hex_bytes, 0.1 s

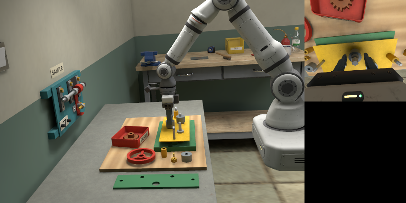R 39 492 1337, 1 100 0, 11 0 99, 54. Base. Camera 589, -2 29 96, 100 8 0

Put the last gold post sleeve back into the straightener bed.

7FC7F772D800800800833800800800
